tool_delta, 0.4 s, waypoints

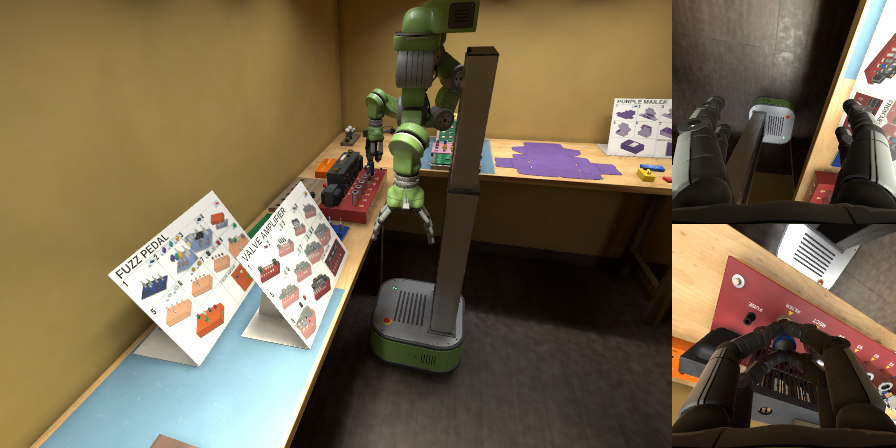R 143 568 1500, -5 100 -1, 22 1 -98, 1, tips 19 -9 147, 18 8 147, -18 6 146, -18 -6 146. L 158 519 798, 0 100 0, -98 0 18, 126, tips 18 74 147, 18 -74 147, -18 -74 147, -18 74 147. Base. Camera 722, -2 51 86, 100 4 0

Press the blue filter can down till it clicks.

R501500501500501500501t500500500i500501500m500504502r500495502 L500500500500500500500 B500500500
